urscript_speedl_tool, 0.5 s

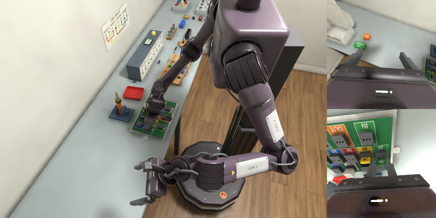R -112 987 706, -28 95 11, -33 1 -95, 28. L -111 729 272, -75 66 3, 3 -1 100, 110. Base. Camera 1051, -2 77 64, 100 3 0

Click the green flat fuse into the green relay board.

speedl(in_tool([0.012, 0.001, 0.037, 0.00, 0.00, 0.00]), a=5) # right
rq_move(216) # right
speedl(in_tool([0.000, 0.001, -0.001, 0.00, 0.00, 0.00]), a=5) # left
rq_move(0) # left
set_base([0.000, 0.000, 0.000])
